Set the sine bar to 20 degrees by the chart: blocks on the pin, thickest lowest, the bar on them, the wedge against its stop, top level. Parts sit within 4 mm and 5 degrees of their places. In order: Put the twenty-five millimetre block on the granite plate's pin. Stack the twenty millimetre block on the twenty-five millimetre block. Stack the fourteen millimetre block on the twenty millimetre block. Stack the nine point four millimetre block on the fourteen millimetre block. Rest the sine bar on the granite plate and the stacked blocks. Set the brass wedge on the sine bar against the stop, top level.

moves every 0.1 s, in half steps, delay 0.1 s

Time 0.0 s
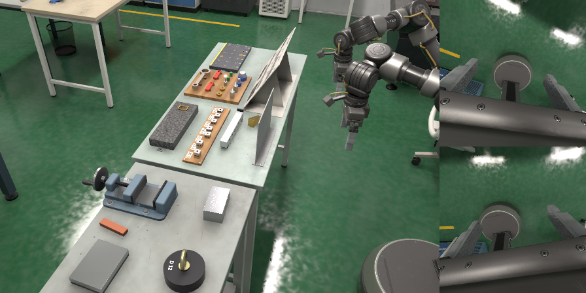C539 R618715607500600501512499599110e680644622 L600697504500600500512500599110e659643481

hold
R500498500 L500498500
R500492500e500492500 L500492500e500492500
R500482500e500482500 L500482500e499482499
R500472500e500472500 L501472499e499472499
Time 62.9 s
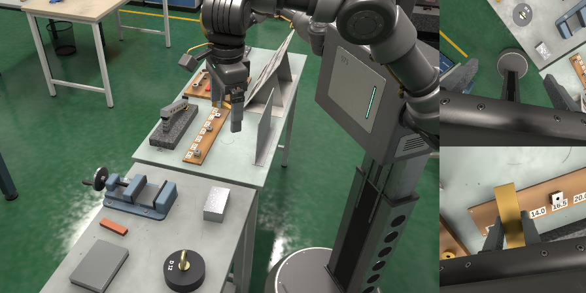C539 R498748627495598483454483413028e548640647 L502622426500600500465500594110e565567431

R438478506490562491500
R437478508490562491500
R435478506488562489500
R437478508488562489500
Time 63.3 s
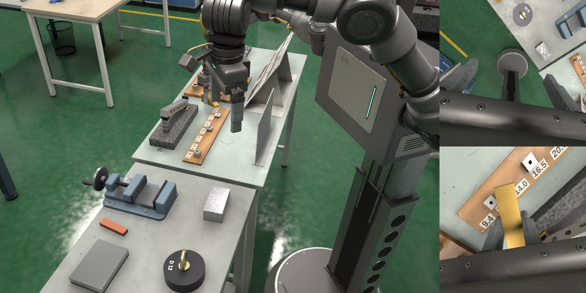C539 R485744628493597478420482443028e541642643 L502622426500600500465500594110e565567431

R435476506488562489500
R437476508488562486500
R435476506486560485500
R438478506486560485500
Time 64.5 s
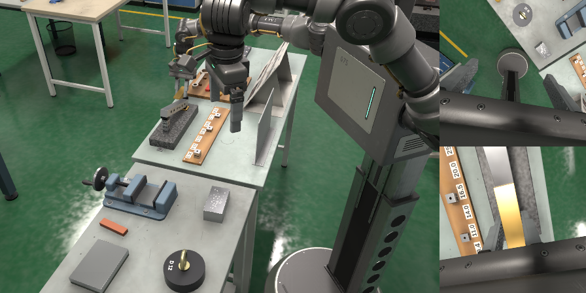C539 R457739631490594468405500531028e517650624 L502622426500600500465500594110e565568432

hold
hold
R504506504
R507518507499502499500
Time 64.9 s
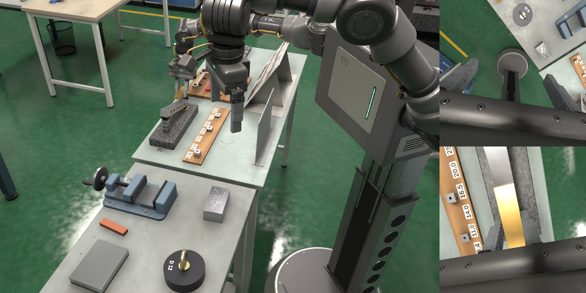C539 R457740631490594468405500530028e516651624 L502622426500600500465500594110e565568432

R506522503
R501518499
R501512501
R503504503e504500504
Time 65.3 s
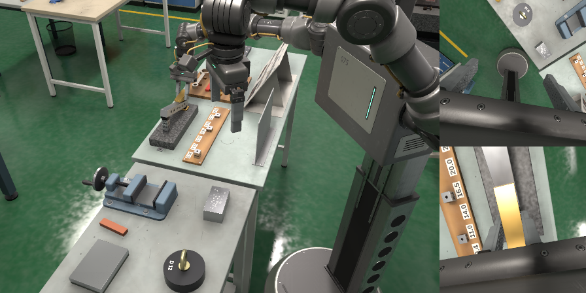C539 R458744632490594467405501531028e515654621 L502622426500600500465500594110e565568432

R504500504e506496508
Re503498505
hold
hold
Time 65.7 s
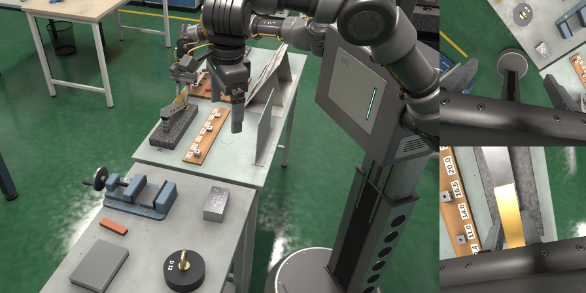C539 R458745632490594467405500531028e516654622 L502622426500600500465500594110e565568432

hold
R503502503500500500521
hold
hold
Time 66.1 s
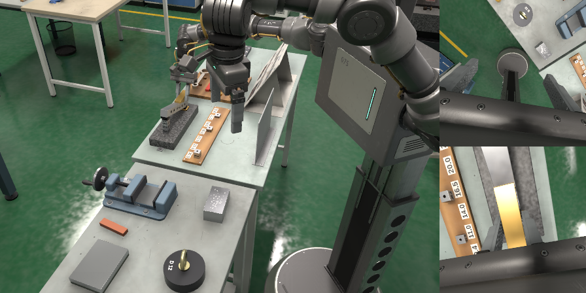C539 R458745633490594467405500531044e516654622 L502622426500600500465500594110e565568433

hold
R500484500
R499458499
R500426500
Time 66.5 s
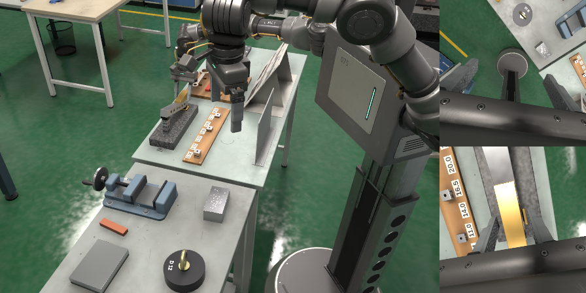C539 R458741633490594467405500531049e517651624 L502622426500600500465500594110e565568433

R501404499
R503402500
R501416499
R500446497
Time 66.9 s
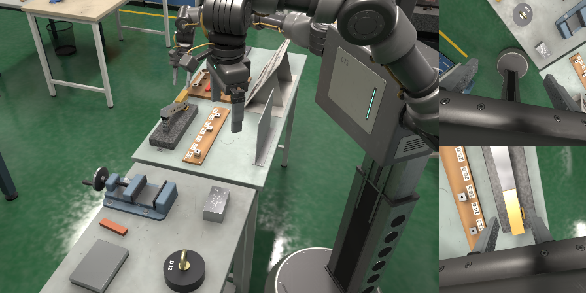C539 R458723633489594468405500531049e519641628 L502622426500600500465500594110e565568433

R500476497
hold
hold
hold
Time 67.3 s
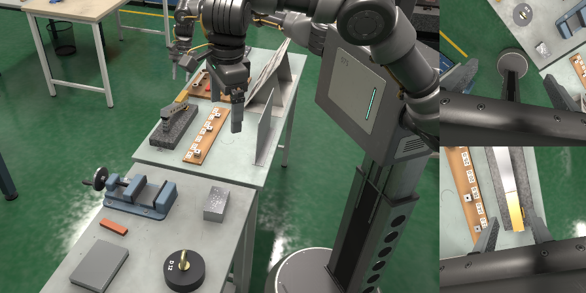C539 R458720633490594467405500531049e519639628 L502622426500600500465500594110e565568433

hold
hold
hold
hold
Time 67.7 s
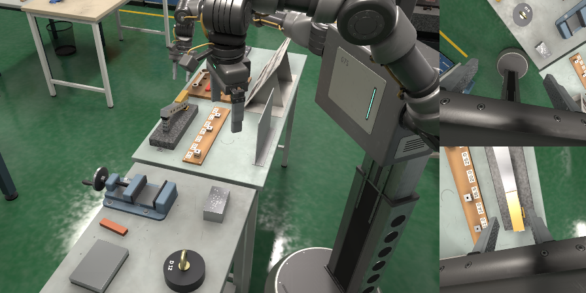C539 R458720633490594467405500531049e519639628 L502622426500600500465500594110e565568433

hold
hold
hold
hold
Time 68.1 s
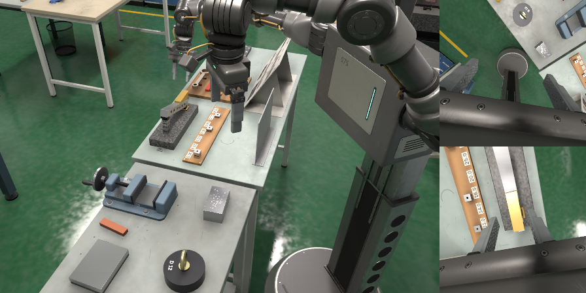C539 R458720633490594467405500531049e519639628 L502622426500600500465500594110e565568433

hold
hold
hold
hold
